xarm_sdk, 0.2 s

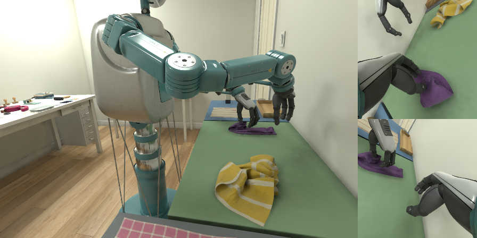R 595 -150 902, 0 0 -100, 57 82 0, 50, tips 15 14 124, 21 79 125, 4 80 125. L 493 21 822, 0 0 -100, -77 64 0, 31, tips 15 -24 124, 21 -70 126, 4 -70 125. Base. Camera 413 -872 1132, -24 92 -30, 97 24 -6
right.set_servo_cartesian([594.9, -150.1, 901.6, 179.7, 0.0, 145.2])
right.set_gripper_position(443)
right.move_thumb(14.8, 14.3, 124.1)
right.move_index(21.0, 79.1, 125.2)
right.move_middle(3.8, 79.6, 125.4)
left.set_servo_cartesian([493.0, 21.1, 822.4, -179.8, 0.1, -129.6])
left.set_gripper_position(271)
left.move_thumb(15.2, -24.1, 124.4)
left.move_index(21.2, -69.7, 125.6)
left.move_middle(4.0, -69.5, 125.2)
base.move(0.0, 0.0, 0.0)

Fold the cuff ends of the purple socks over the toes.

right.set_gripper_position(444)
right.move_thumb(14.9, 13.6, 124.7)
right.move_index(20.8, 79.3, 125.0)
left.set_servo_cartesian([492.9, 22.9, 834.9, -179.8, 0.1, -129.6])
left.move_thumb(15.2, -24.1, 124.5)
left.move_index(21.2, -69.6, 125.4)
left.move_middle(4.0, -69.6, 125.7)
